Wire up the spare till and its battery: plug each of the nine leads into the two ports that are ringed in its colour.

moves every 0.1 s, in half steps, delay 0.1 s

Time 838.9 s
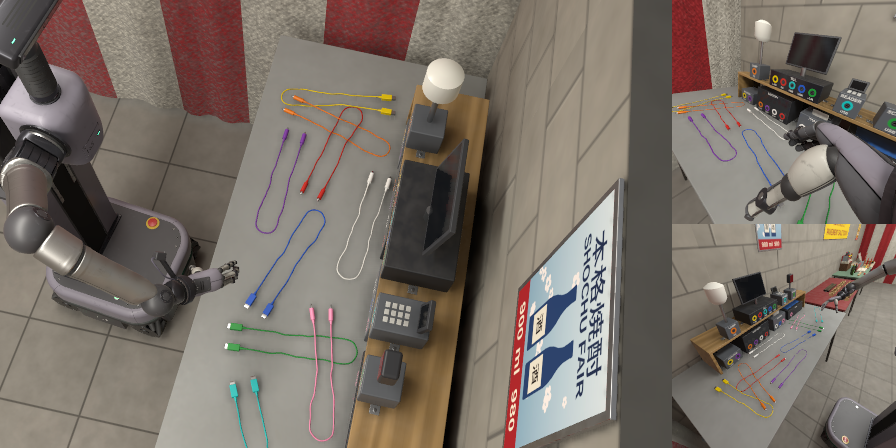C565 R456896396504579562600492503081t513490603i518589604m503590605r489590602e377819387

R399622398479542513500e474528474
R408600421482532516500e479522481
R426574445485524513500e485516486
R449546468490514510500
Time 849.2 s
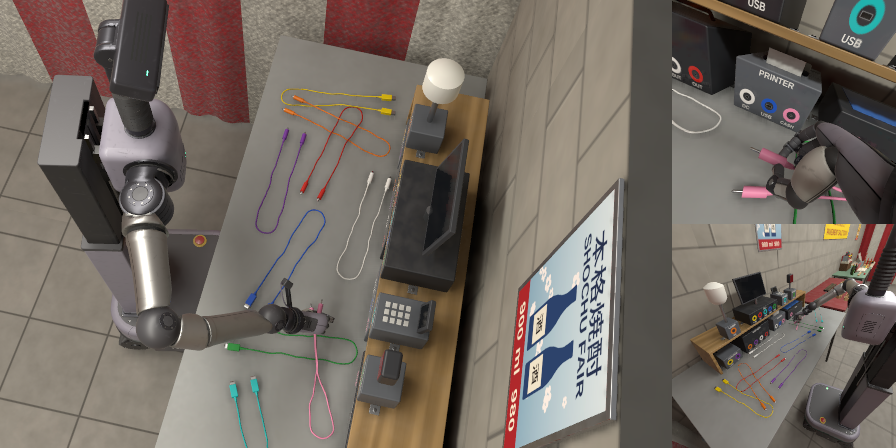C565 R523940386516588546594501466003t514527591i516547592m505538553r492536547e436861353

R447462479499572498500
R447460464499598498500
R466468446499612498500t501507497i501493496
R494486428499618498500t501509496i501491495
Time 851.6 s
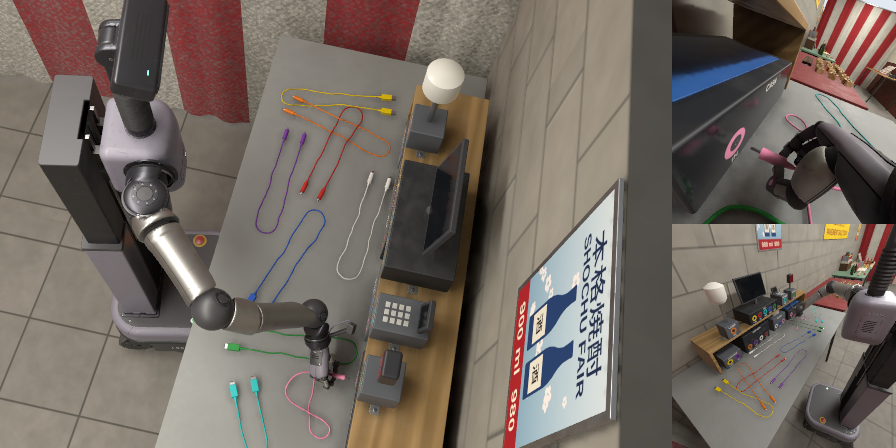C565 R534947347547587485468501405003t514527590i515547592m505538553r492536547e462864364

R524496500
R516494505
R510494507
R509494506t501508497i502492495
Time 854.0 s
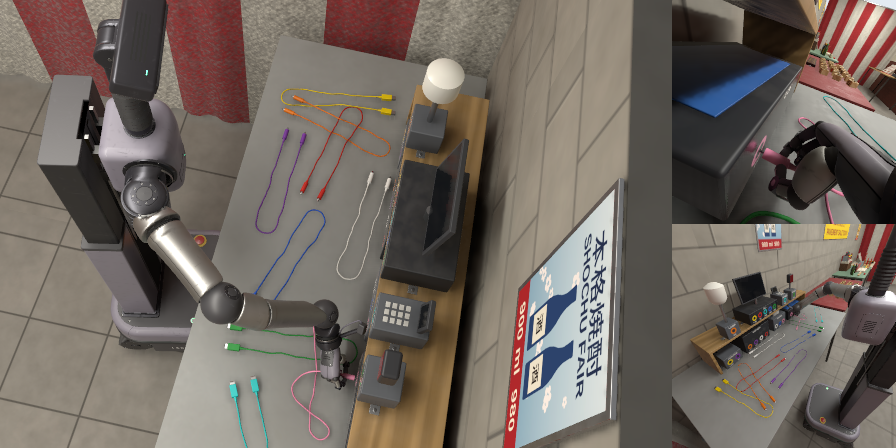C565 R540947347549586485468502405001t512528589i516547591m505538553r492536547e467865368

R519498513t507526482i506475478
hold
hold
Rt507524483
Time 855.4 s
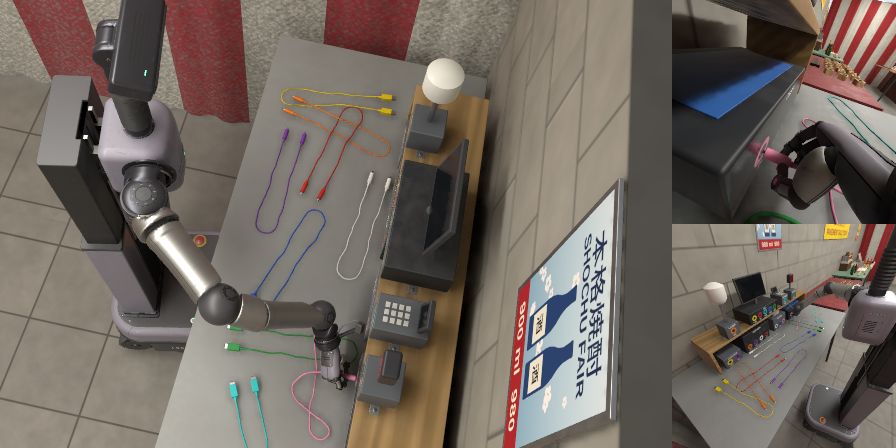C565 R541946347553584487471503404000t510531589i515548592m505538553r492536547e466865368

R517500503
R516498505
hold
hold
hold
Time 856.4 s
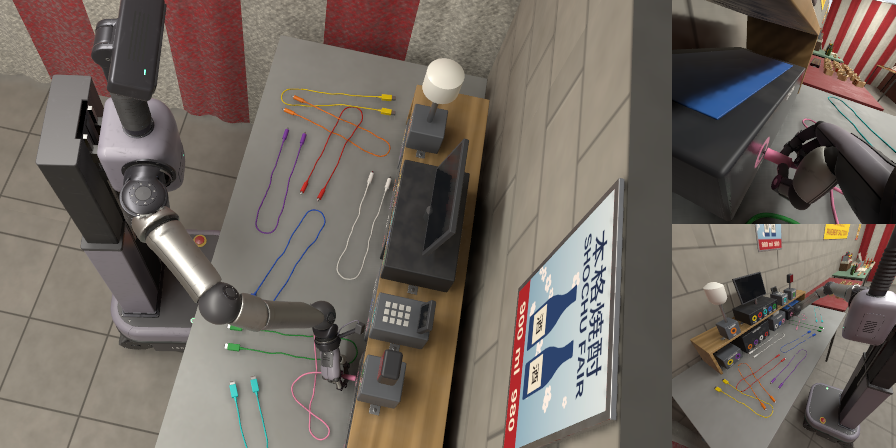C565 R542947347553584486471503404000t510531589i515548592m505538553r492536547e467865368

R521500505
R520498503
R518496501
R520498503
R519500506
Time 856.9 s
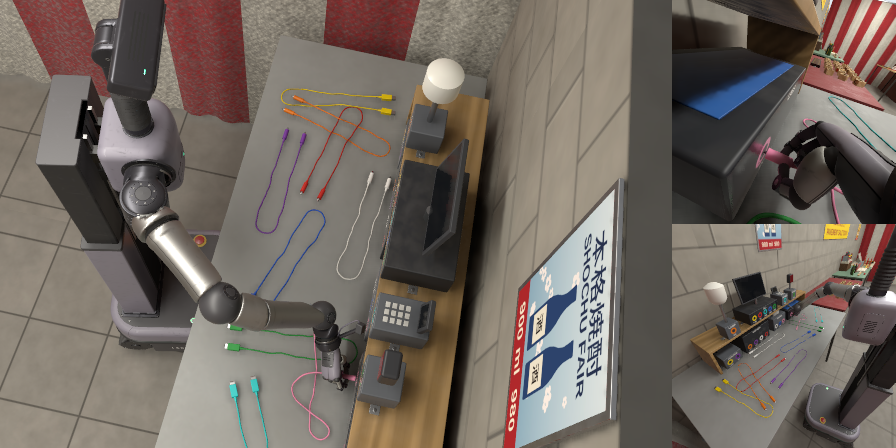C565 R542947347553584487472503404000t509531588i515549591m505538553r492536547e467865368

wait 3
R515500504t509521486i506475481
R510498503t508518490i505478486
R504498502t507515493i504481489
R501498502t507514493i504482490
R501498502t505509496i502488493m500500502r500500501
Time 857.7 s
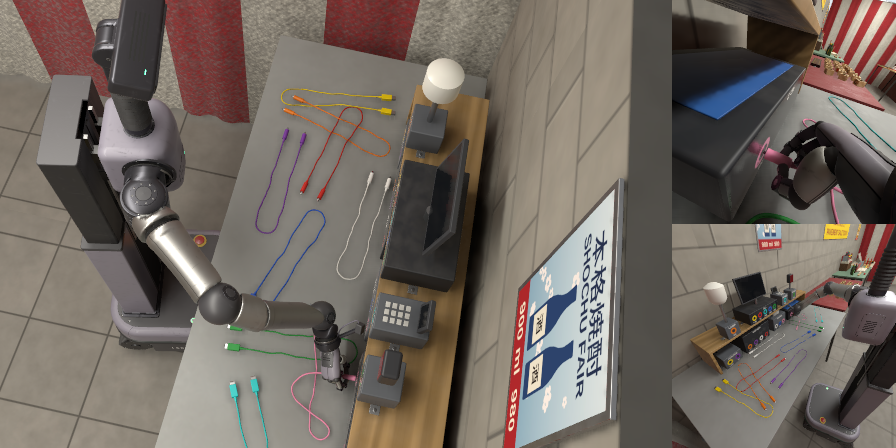C565 R542947347553584487472503404000t510530589i515548592m505538553r492536547e466865368

Rt504499500i500501498m500499506r500498505
Rt503491501i498510499r500499506
Rt503490502i498512500m500500505r500500506
Rt502490502i498511500m500500505r500499505
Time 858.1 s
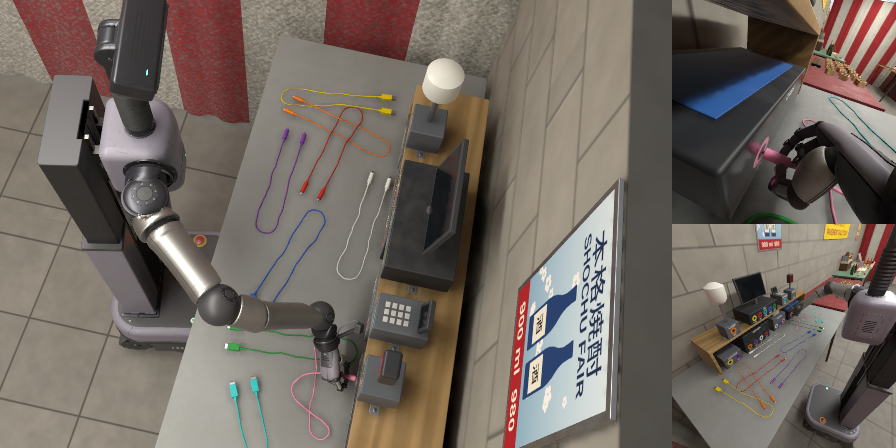C565 R542946347554583487473503404007t513525590i515553591m505536558r492535552e466865367

Rt501496500i499504500m500500502r500499505
Rt500499500i499500500m500500503r500499504
Rm500500503
R491500501499496506500r500500502
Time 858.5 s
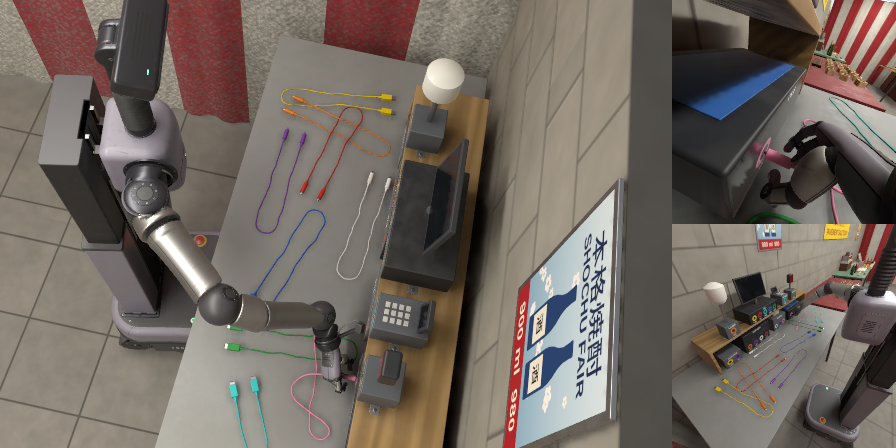C565 R542946347553584487473503404017t514519591i514560591m505536561r492533556e466865367

R484500502499492508500t500501500
R480502503498490511500m500501502r500500501
R478500504497488512500
Rr500500499
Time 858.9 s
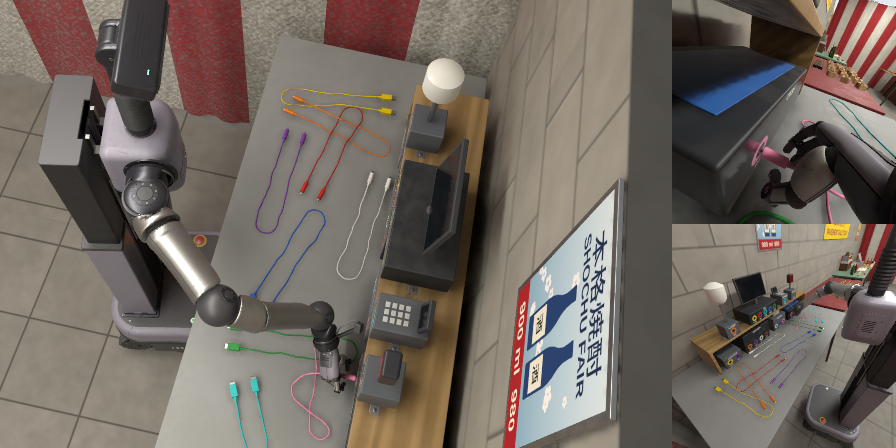C565 R540946347551585489475502403016t514520591i514559591m505536563r492533558e465864366

hold
Rm500500499r500501498
hold
Rr500500499
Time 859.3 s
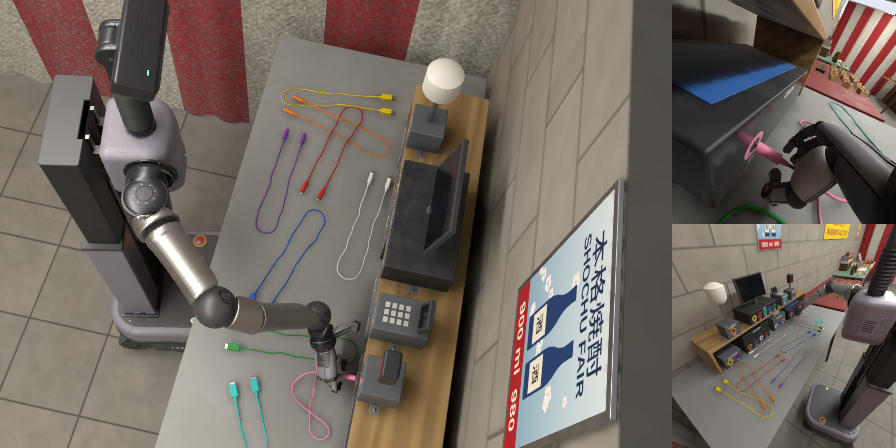C565 R538947347548587489479500402015t514520591i514559591m505537563r492534556e464863365

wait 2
R500498503
R499496506t500504500i500496500
Rt500505500i500495500
hold
Ri500495500
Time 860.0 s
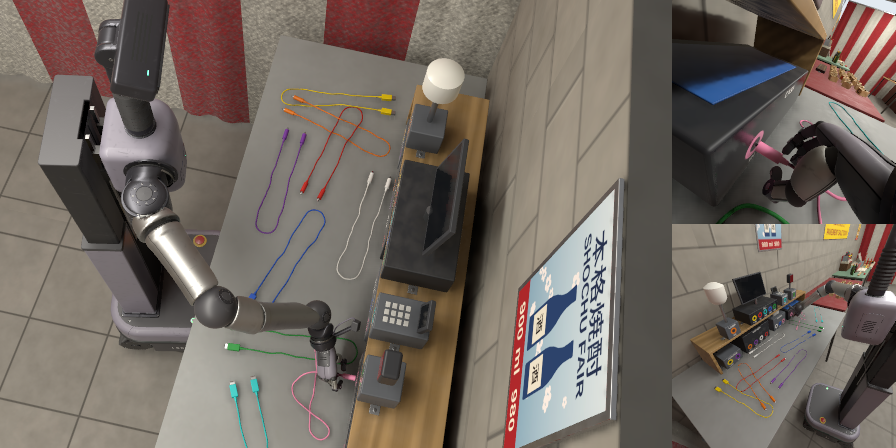C565 R538946348548587490479500402010t514523591i514556592m505537563r492534556e464863365

Ri500495500
Rt500501500i501495500
Rt500502500i501495500
Rt500503500i500495500
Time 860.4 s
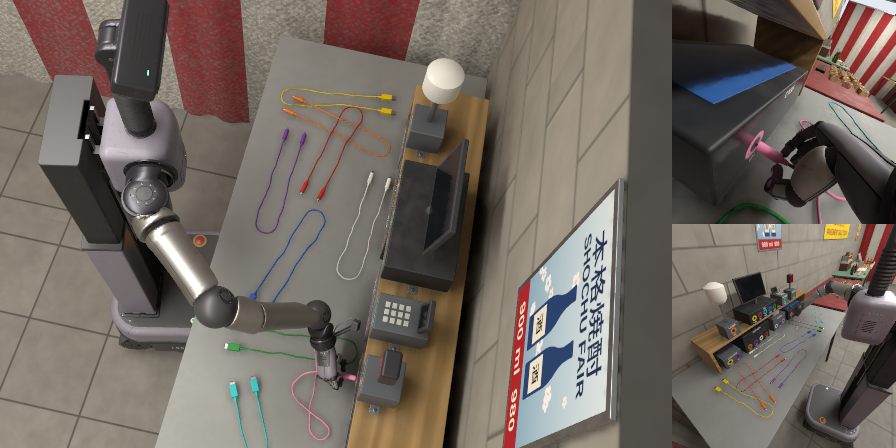C565 R538946348548587489479500402006t514526591i515551592m505537563r492534556e464863365

Rt500503500i499500500
Rt500501500i500501500
Rt501502498i501496498m500500499r500500499
Rt501505496i502491495m500500497r500500498
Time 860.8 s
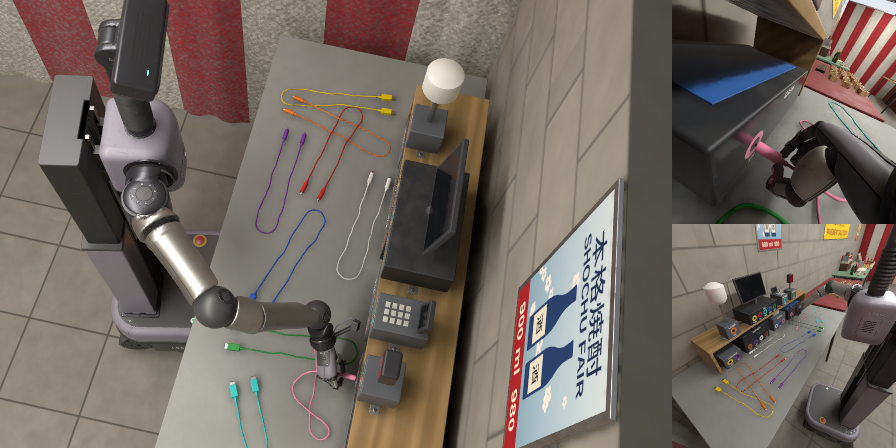C565 R538946348548587489479500402003t514527591i515550592m505537563r492534556e464863365

Rt501508495i502489494r500500497
Rm500500497
R501498502t501508497m500500497r500500498
Ri502491496r500500498
Rm500500497r500500498
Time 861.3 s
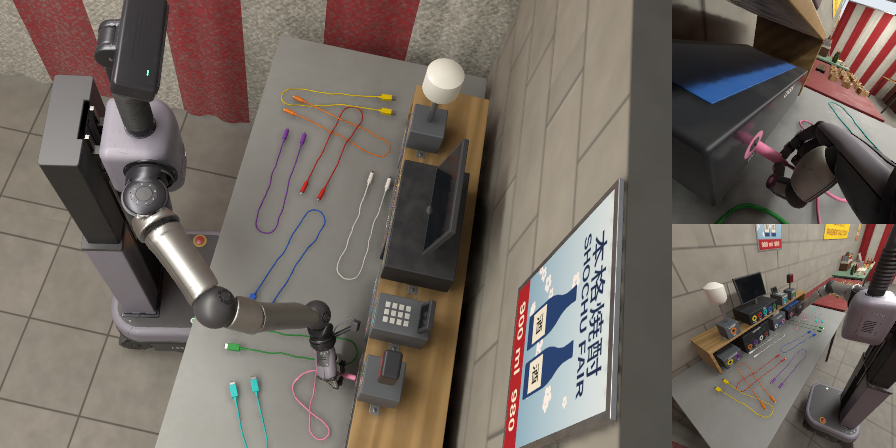C565 R538946347548587489479500402001t515528590i516547591m505537559r492534553e464863365

Rt501508496r500500498
hold
Rt502511494i499489493m500500498r500500498
Rt503520488i500482486m500500498r500501498
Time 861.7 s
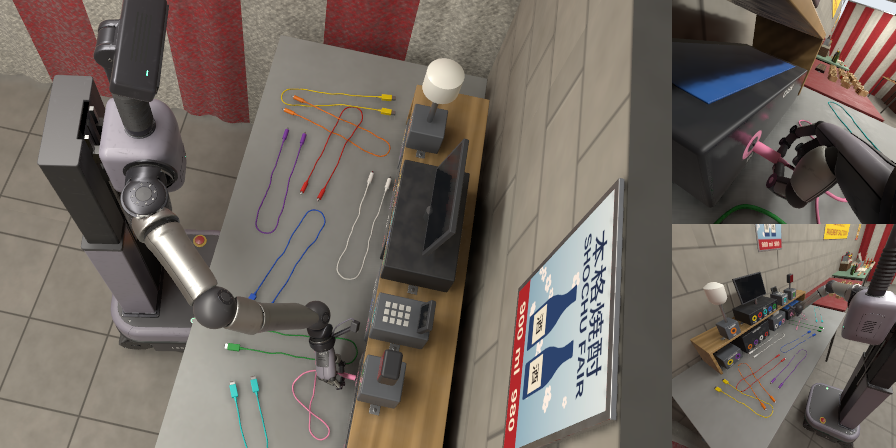C565 R538947347548587489479500402001t514528590i520546592m505537556r492534550e463863365

R503498500t505525481i503477479m500500498
R508498501t505526481i506477480m500501498
R517494503t505523483i505479482r500501499
R522492506
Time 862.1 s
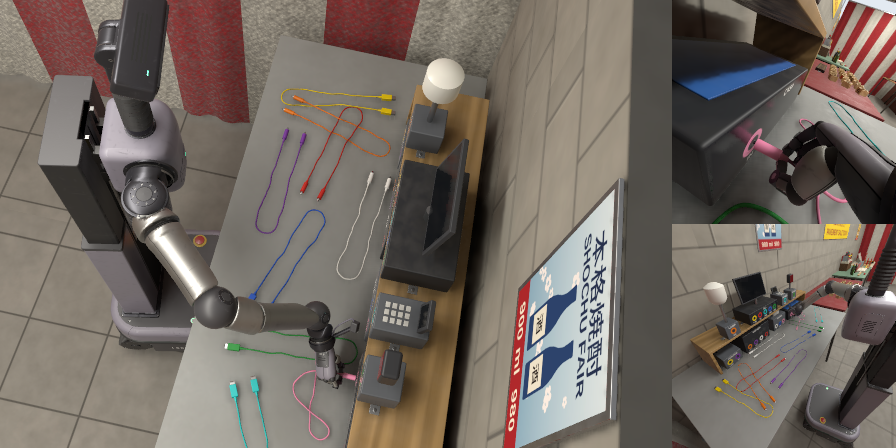C565 R538947347547587489479500402000t514533588i516542589m506537554r492535548e464864365

R525492507t505524481i506478480
R526492506i506477479r500501499
hold
Rt506524480i506477478
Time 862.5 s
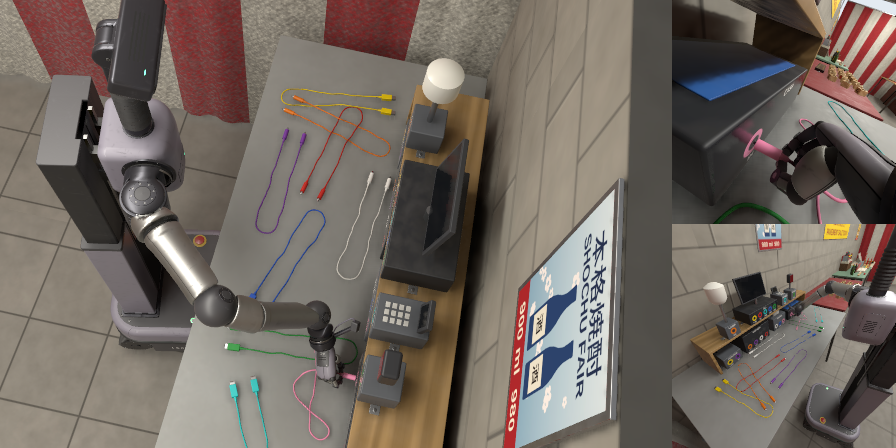C565 R538947347547587489478500402000t514534589i516542590m506538553r492536547e465864366

hold
hold
R522494506
R523496508
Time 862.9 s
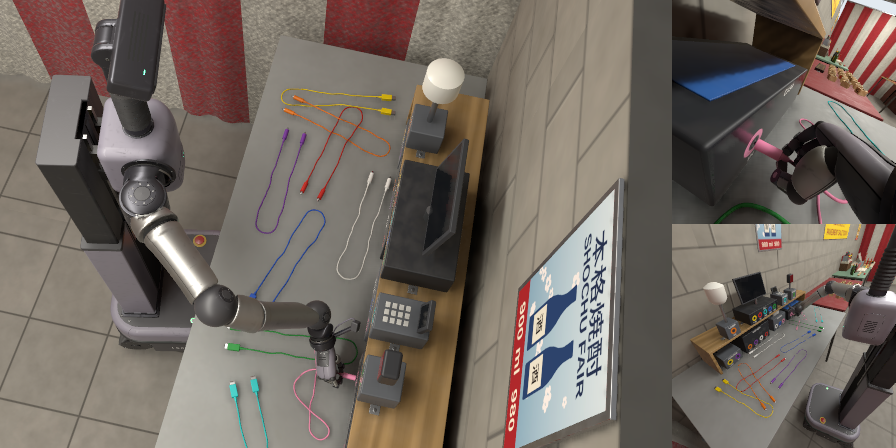C565 R538947347547587489478500402000t514535589i516542590m506538553r492536547e465864366

R523494511
R524492512
R523492511
R522496506
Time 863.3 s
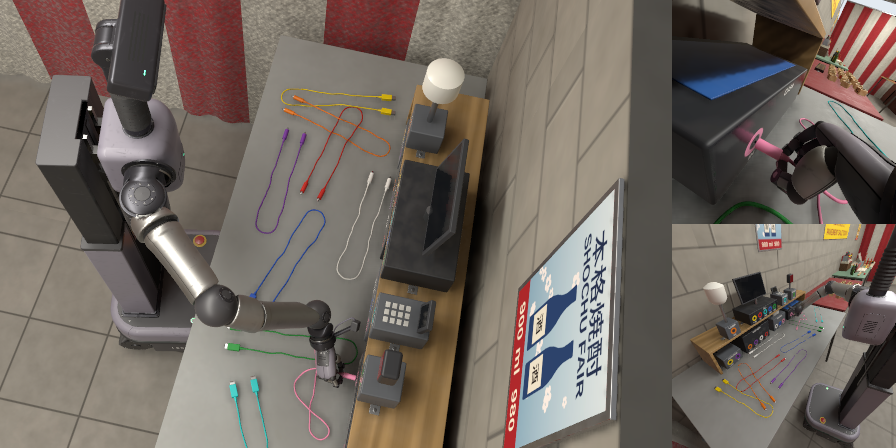C565 R538947348548587489478500402000t514535589i516542590m506538553r492536547e465864366

R521498502
R520498500
R521496502
R522494506
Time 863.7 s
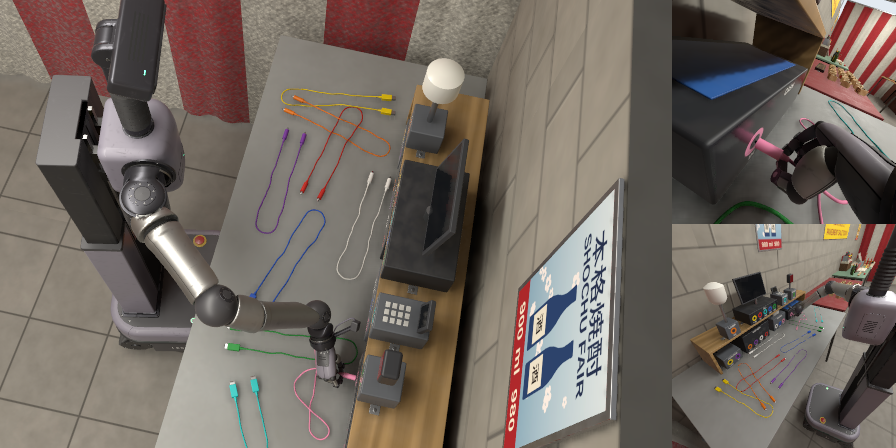C565 R538948348548587489478500402000t514535589i516542591m506538553r492536547e465864366

hold
hold
hold
hold
R525494507
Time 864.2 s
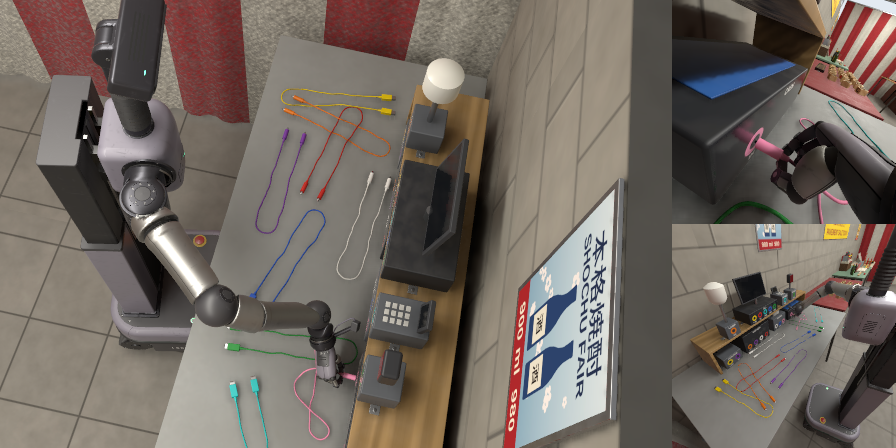C565 R538948348548587489478500402000t514535589i516542591m506538553r492536547e465864366

R524496510
R525496511
R524496510
R524492505
R523490501
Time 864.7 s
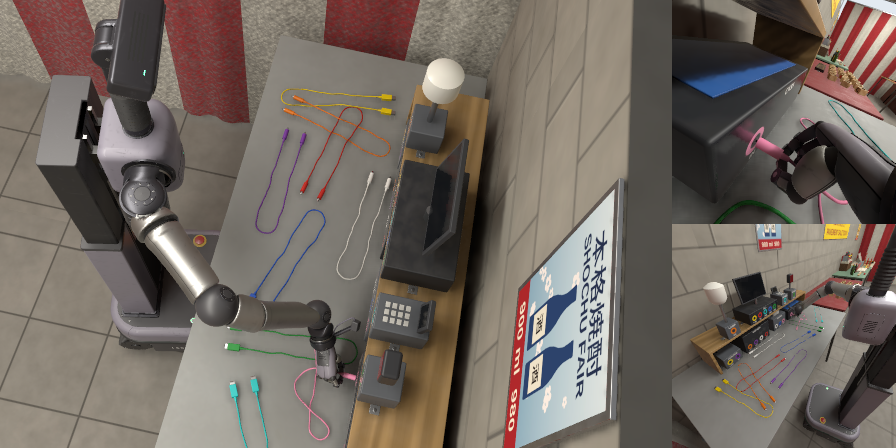C565 R538948348548587489478500402000t514535589i516542591m506538553r492536547e465864367

R522488499
R521490502
R524494505500498500500t506524479
R523494508e506506505
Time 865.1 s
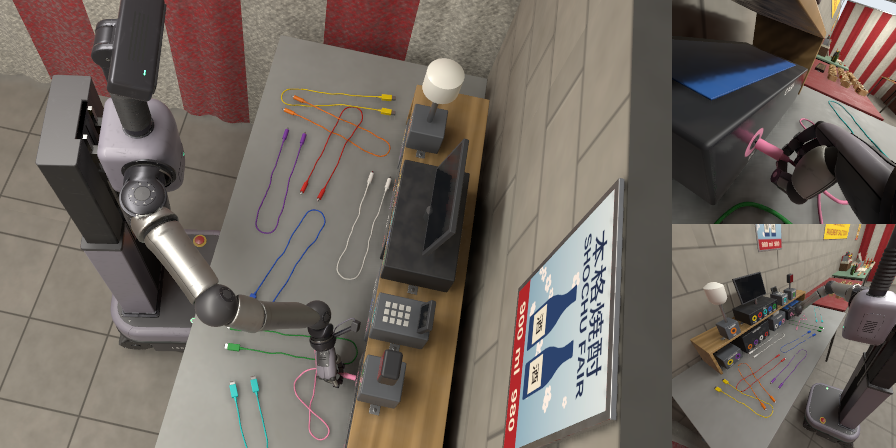C565 R538947348548587489478500402000t514535589i516542591m506538553r492536547e465864366

hold
hold
Ri506476477
hold
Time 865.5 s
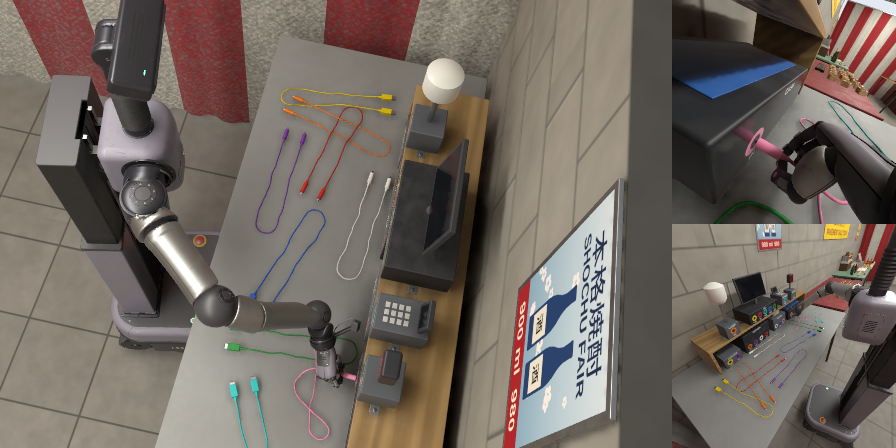C565 R538948348547587489478500402000t514535589i516542591m506538553r492536547e465865366

hold
R524494505
R525494507
R526492508
R525490511
R526492508
R524494505
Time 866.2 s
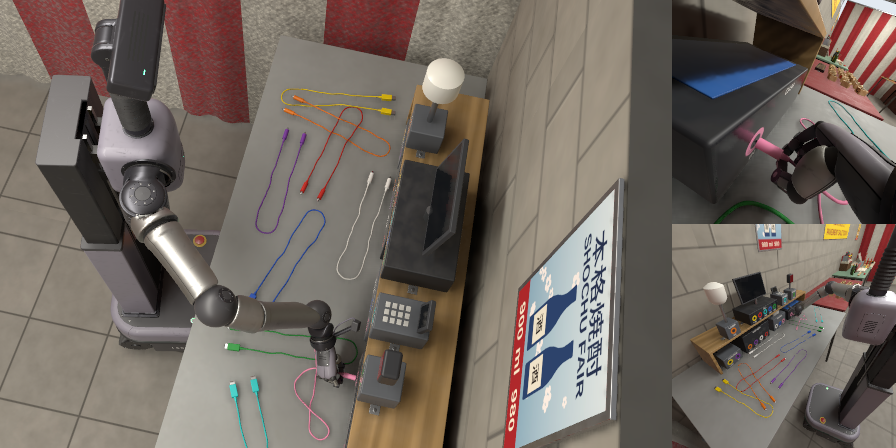C565 R538948348547587489478500402000t514535590i516543591m506538553r492536547e465865366

R524496502
R524498500
R524496502
R525494507
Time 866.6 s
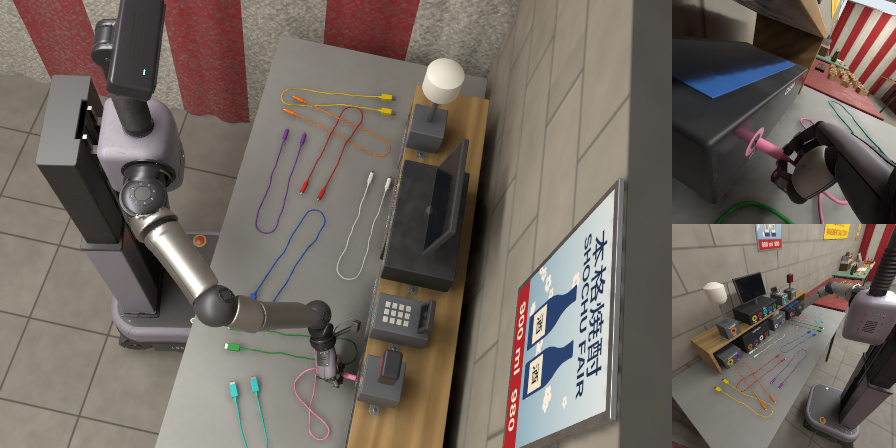C565 R538948348548587489478500402000t514535590i516543591m506538553r492536547e465865366

R519490509i506476476
Rt507524478i507476475m500499501
hold
hold
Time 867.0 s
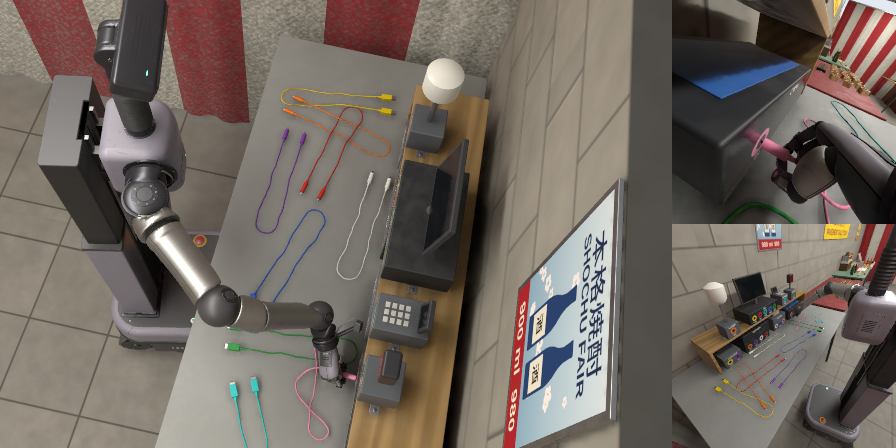C565 R540948348547587490479500402000t514536590i516542591m505539552r492536547e465865367

R505494504
R498496501
R497498502
R497496502
hold
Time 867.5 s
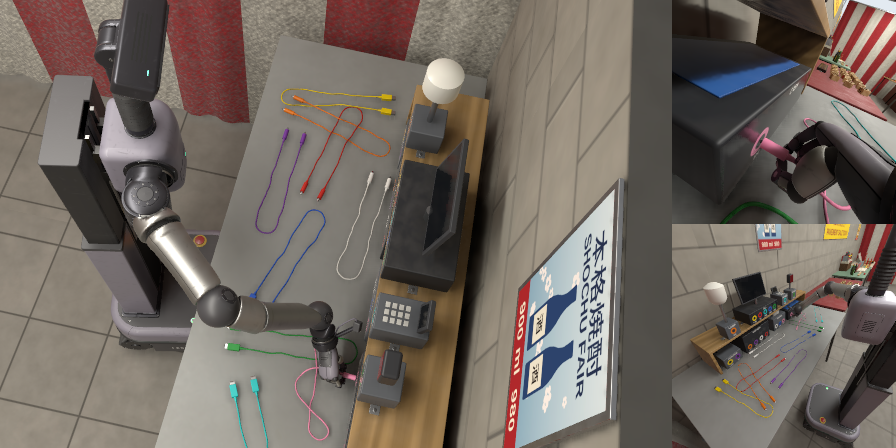C565 R539948348548587490479500402000t514536590i516542591m505538552r492536547e465865367

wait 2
Rt506523480i506477477
Rt504514491i503486489m500499502r500499502
Rt501493504i499509503m500499503r500499504
Rt499471506i496530506m500497508r500497506
Ri496532505m500498508r500498506
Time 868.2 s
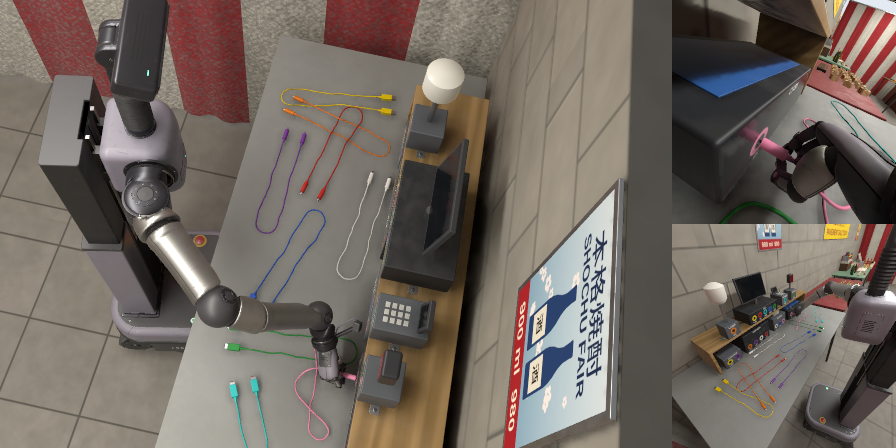C565 R539948348548587490479500402000t514533592i516545593m505537553r492535549e465865366

Rt499476502i497526502m500500510r500499505
Rt499489499i499510499m500502508
Rm500501506
R500500500t500498500m499502505
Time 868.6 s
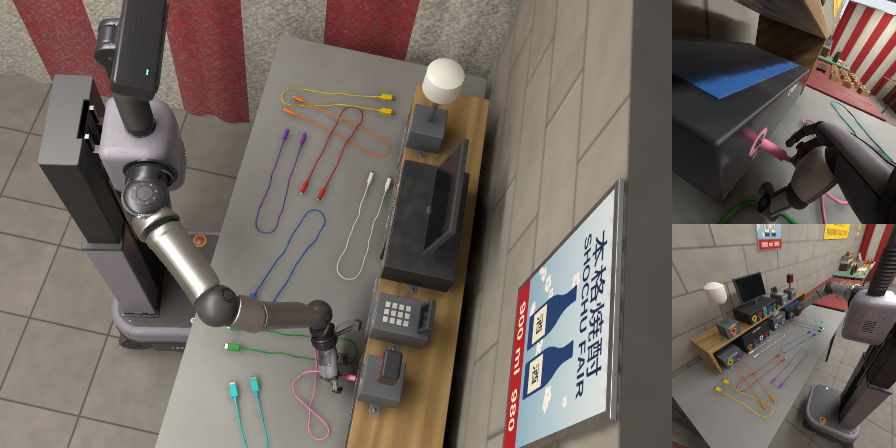C565 R539948348548587490479500402037t512506596i512575597m506536562r492534555e465864366

R494486499
R487472499
R478456501m500501502
R472446506m500501500
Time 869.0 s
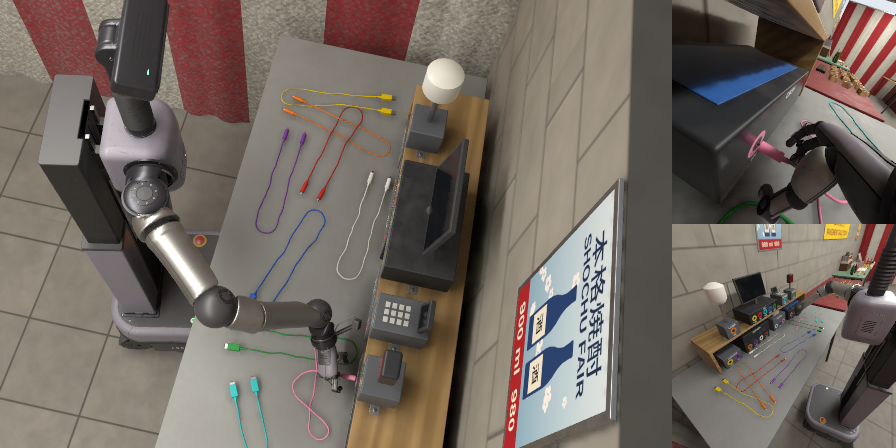C565 R538945348548587490479500402039t512505596i512574597m505537566r492534555e464864365

R464440509m501499497
R457436512m500499496
R436432514
R419430517
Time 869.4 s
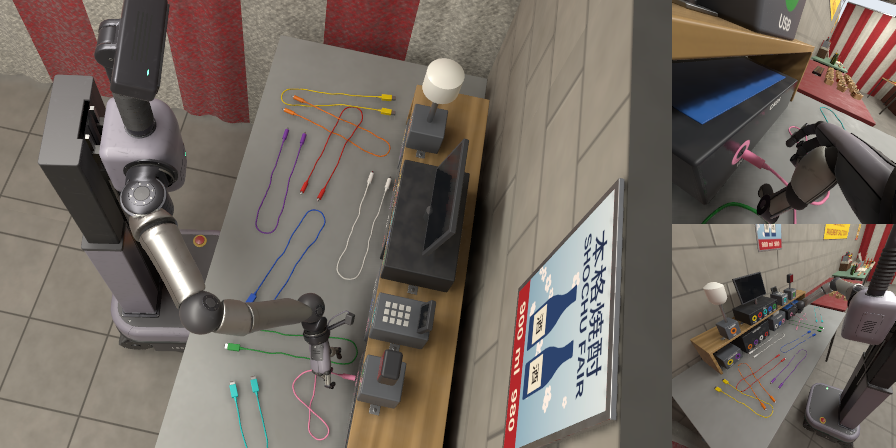C565 R533936349548587489479500402039t513504596i512574597m505537563r492534555e457859361

R416436517
R426446517
R452464513
R474480509
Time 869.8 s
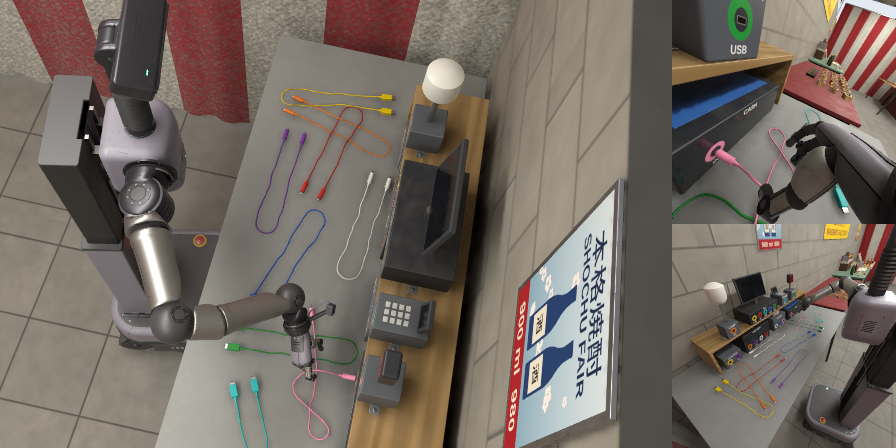C565 R521927352548587490479500402039t513504596i512574597m505537562r492534555e443858355

hold
hold
hold
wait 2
R490522500t500503496i500496495
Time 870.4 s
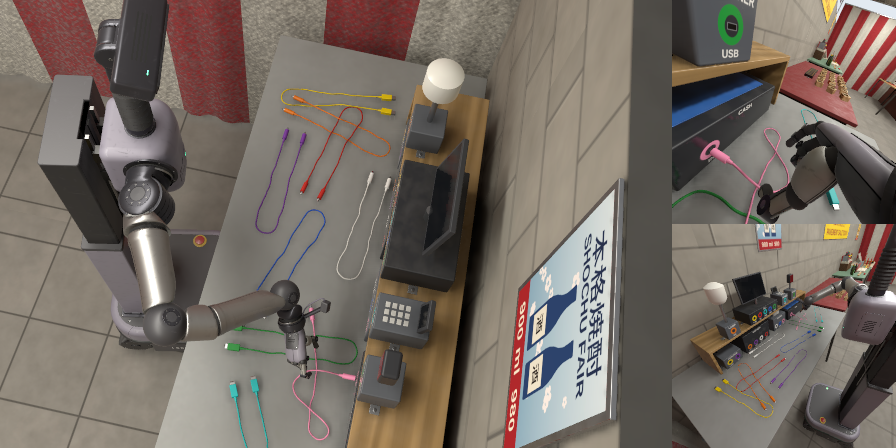C565 R519925352548587490479500402039t513504596i512574597m505537562r492534555e439858354

R489546498t501512494i501488495
R516566491i501488496
R549568486501498502500t501511497i502489498
R573556484t501504499i501495499e581510533
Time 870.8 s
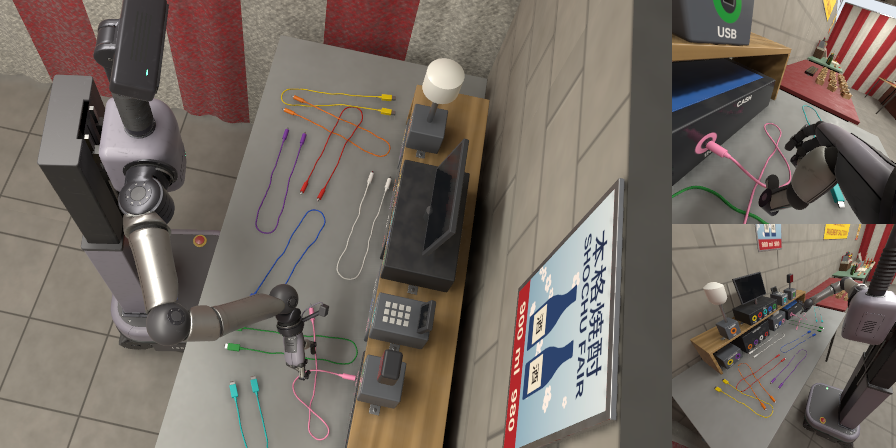C565 R519932351548587490479500402023t513515591i513563592m505537562r492534555e441858354

R573540489t500502500i500497500
R552522494
Rt500501500
hold
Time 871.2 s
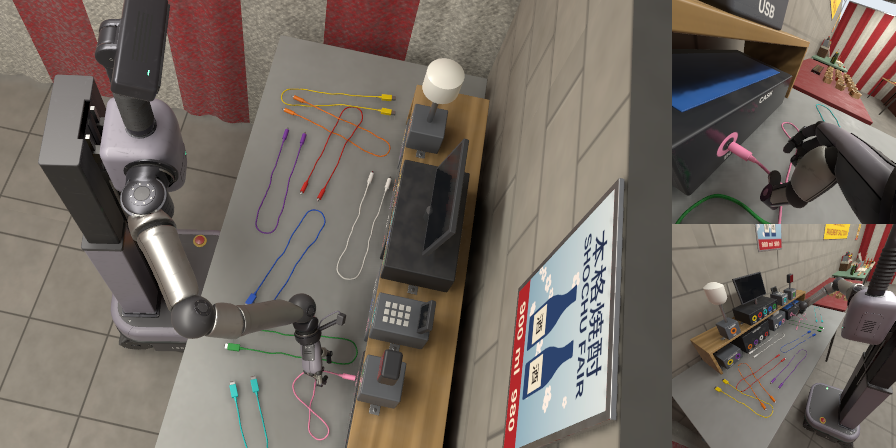C565 R529939349547588490480500402018t514518591i514559592m505537562r492534555e453860359

Rt500505499i501494498m500500499r500500499
Rt500502500i500499500m501500500r500500501
Rt500506499i501494498m500500499r500500499
Rt500499501i499502501m500500501r500500501
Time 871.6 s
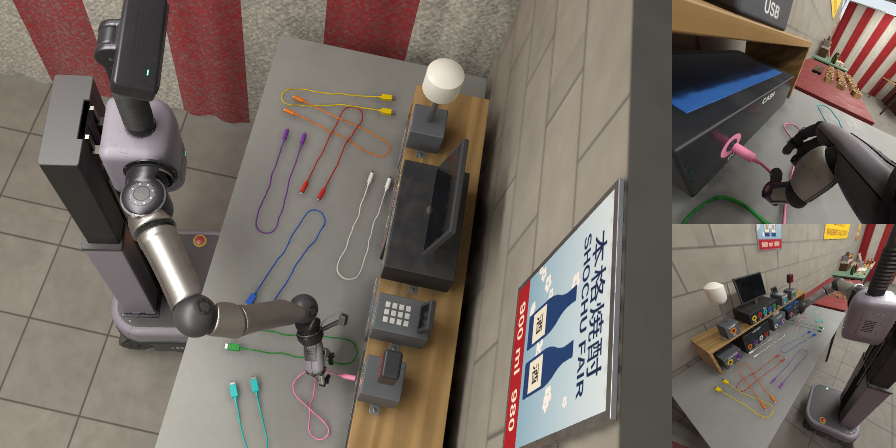C565 R530939349547588491480500402013t514521590i514556591m505537562r492534555e454860359

Rt500499500
R497498500
R497500500i500502500
hold
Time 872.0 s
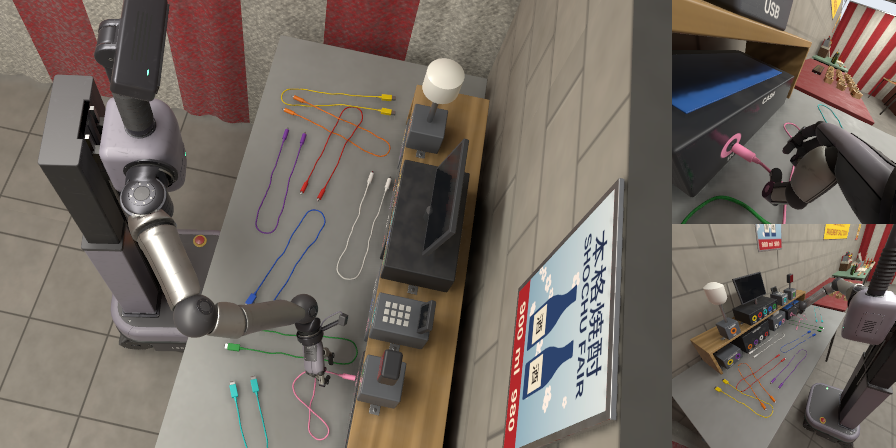C565 R530939349547588490480500402014t514521590i514558592m505536563r492534556e454860359

hold
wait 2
R519504499
R536512496499502498500
R545522494
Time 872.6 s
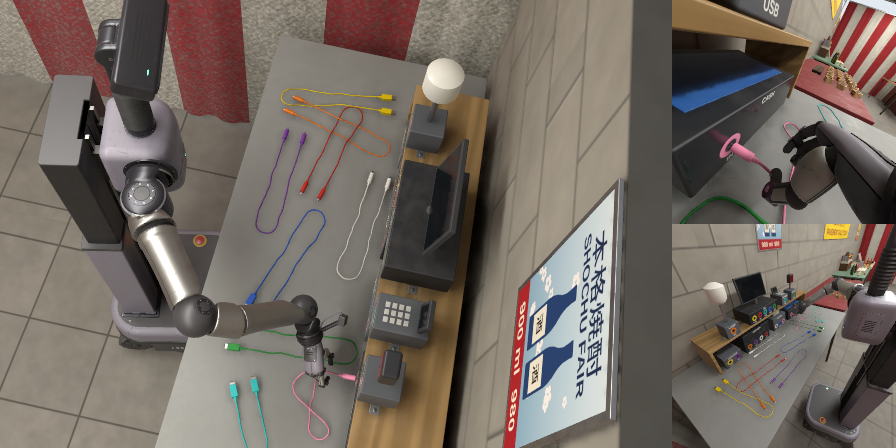C565 R530939349547588491480500402015t514520590i514559591m505536563r492534556e454860359

R542530497
R529534496
R519530499
R507520500
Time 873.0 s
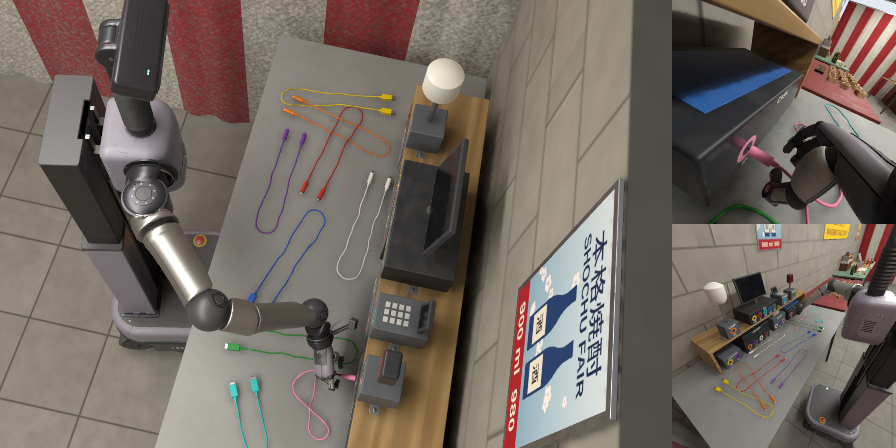C565 R537944348547587490479500402015t514520590i514559591m505536563r492534556e461862364

hold
hold
hold
hold
